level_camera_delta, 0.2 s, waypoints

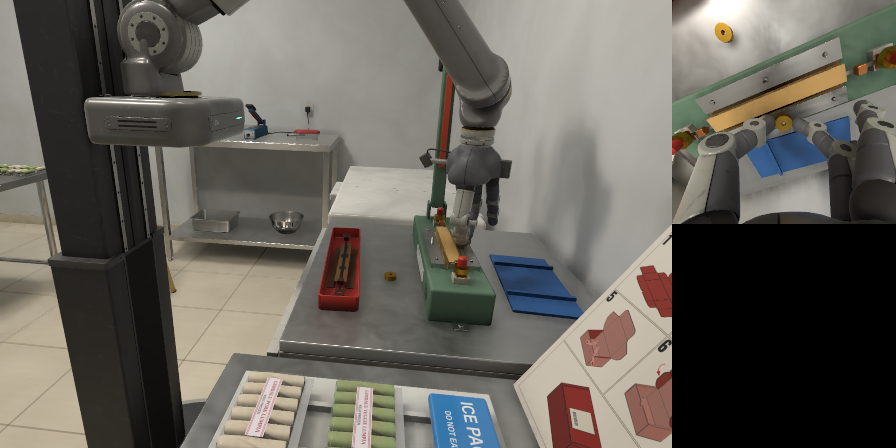R 264 269 776, 3 100 5, 52 -6 85, 22, tips 0 -24 176, 30 99 175, 0 22 178, -30 107 171. Base. Camera 366, 1 32 95, 100 -3 0

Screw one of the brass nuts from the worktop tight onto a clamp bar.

R500496501496504502489t500506499i500522485m500493498r500515489 B500500500
